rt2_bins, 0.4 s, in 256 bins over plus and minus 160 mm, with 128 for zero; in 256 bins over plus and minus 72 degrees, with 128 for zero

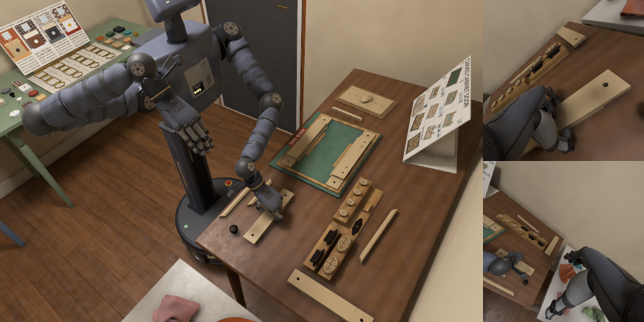R 401 -300 451, 0 0 -100, 100 0 0, 96, tips 15 -12 123, 21 106 124, 4 106 125, -13 107 122, -28 104 102. L 531 -160 2, 0 0 -100, -100 0 0, 27, tips 16 -18 108, 16 -76 107, 6 -43 70, -10 -40 62, -21 -39 56. Base. Camera 973 -697 1052, -49 48 -72, 78 62 -11

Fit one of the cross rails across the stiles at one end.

0 128 128 128 128 128 128 0 128 128 128 128 128 128 128 128 128 128 128 128 128 128 128 128 128 132 128 128 128 223 128 128 128 128 128 128 128 128 125 128 128 126 128 128 126 128 128 128
